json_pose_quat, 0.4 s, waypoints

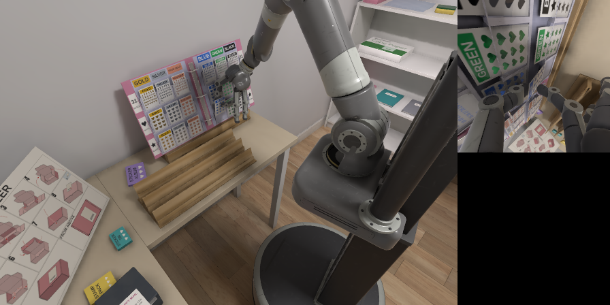R 633 -142 934, 49 28 -83, -87 13 -47, 12, tips 0 -19 176, 30 124 158, 0 16 178, -30 121 160. Base. Camera 8 639 1558, 44 -58 -68, -81 -59 -3
{"arm": {"position": [0.633, -0.142, 0.934], "rotation": [0.284, -0.654, 0.697, -0.069], "gripper": 0.012, "thumb": [0.000, -0.019, 0.176], "index": [0.030, 0.124, 0.158], "middle": [0.000, 0.016, 0.178], "ring": [-0.030, 0.121, 0.160]}, "base": [0.000, 0.000, 0.000]}

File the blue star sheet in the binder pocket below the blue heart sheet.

{"arm": {"position": [0.631, -0.142, 0.944], "index": [0.030, 0.124, 0.157], "middle": [0.000, 0.017, 0.178], "ring": [-0.030, 0.126, 0.156]}}
